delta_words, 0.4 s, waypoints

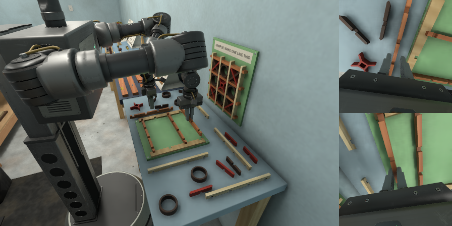R 81 503 712, 0 100 0, -94 0 -33, 9. L -118 504 842, 0 100 0, 33 0 -94, 24. Base. Camera 563, -2 55 83, 100 3 0

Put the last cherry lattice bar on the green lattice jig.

R right 1 down 24 away 1 tipaway 0 close 9 L right 1 down 36 away 1 tipaway 0 open 1 B500500500
